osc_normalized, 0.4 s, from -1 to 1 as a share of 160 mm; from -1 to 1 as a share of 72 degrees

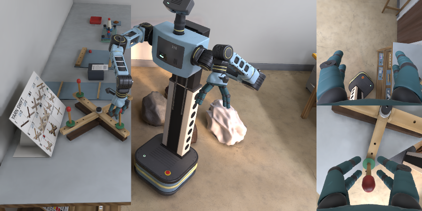R 538 6 179, 5 -19 -98, -97 -24 0, 35, tips 19 -25 131, 19 25 131, -19 26 131, -19 -26 131. L 402 471 435, 42 24 -88, 73 -67 16, 112, tips 19 66 131, 19 -66 131, -19 -66 131, -19 66 131. Base. Camera 1364 913 1196, -63 -48 -61, -65 75 7

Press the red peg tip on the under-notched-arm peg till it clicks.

[0.003, -0.002, -0.152, 0.025, 0.008, 0.000, 0.57, 0.000, 0.031, 0.000, 0.000, -0.029, 0.000, 0.000, -0.028, 0.000, 0.000, 0.021, 0.000, 0.000, 0.000, 0.000, 0.000, 0.000, 0.000, -1.00, 0.000, 0.000, 0.000, 0.000, 0.000, 0.000, 0.000, 0.000, 0.000, 0.000, 0.000, 0.000, 0.000, 0.000, 0.000]
